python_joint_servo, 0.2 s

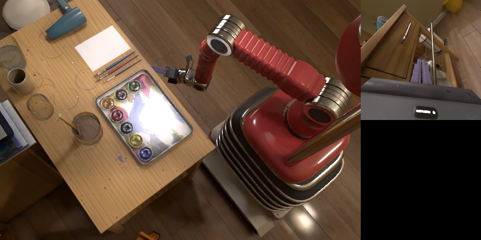R joints -20 79 101 -10 -73 -117, 657 280 568, 82 48 -30, 0 -53 -85, 2. Camera 2 733 2126, 22 -25 -94, -61 -79 7
arm.servo_j([-0.347, 1.387, 1.759, -0.180, -1.268, -2.045])
arm.gripper.move(0.002)

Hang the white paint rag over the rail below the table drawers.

arm.servo_j([-0.347, 1.387, 1.759, -0.180, -1.269, -2.044])
arm.gripper.move(0.000)
